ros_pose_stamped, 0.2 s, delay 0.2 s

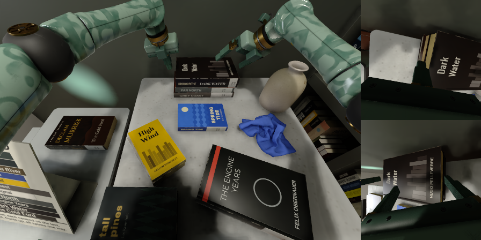R 776 -101 887, 35 51 -79, 35 -85 -39, 110. L 756 137 858, 27 -17 -95, 11 -97 20, 0. Base. Head 9 52. Camera 223 11 1191, 61 9 -78, 15 -99 0
right_pose: {position: {x: 0.7756, y: -0.1010, z: 0.8870}, orientation: {x: -0.937, y: -0.132, z: -0.219, w: 0.240}}
right_gripper: {position: 0.1096}
left_pose: {position: {x: 0.7556, y: 0.1368, z: 0.8584}, orientation: {x: 0.985, y: 0.066, z: 0.129, w: 0.093}}
left_gripper: {position: 0.0000}
base: {forward: 0.0000, left: 0.0000, turn_left: 0.000}
head: {pan: 0.150, tilt: 0.900}

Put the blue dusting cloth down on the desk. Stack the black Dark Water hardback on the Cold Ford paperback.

right_pose: {position: {x: 0.7740, y: -0.0982, z: 0.8502}, orientation: {x: -0.936, y: -0.132, z: -0.219, w: 0.240}}
right_gripper: {position: 0.1100}
left_pose: {position: {x: 0.7556, y: 0.1339, z: 0.8212}, orientation: {x: 0.985, y: 0.066, z: 0.129, w: 0.093}}
